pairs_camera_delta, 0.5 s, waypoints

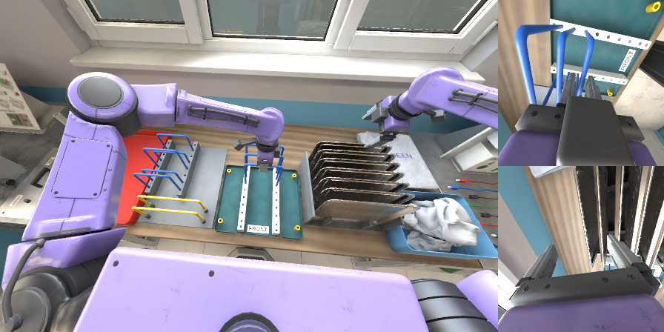R 410 -119 565, 3 24 97, -9 97 -24, 94. L 53 0 619, 0 53 85, -9 84 -53, 22. Base. Head 5 58. Camera 1530, 0 -53 -85

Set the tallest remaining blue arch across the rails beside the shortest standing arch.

R: position x=+0 y=+0 z=+0 | L: position x=-75 y=-36 z=-46 rotation rx=+0.1 ry=+0.0 rz=-0.1 | base forward=+0 left=+0 turn_left=+0.0
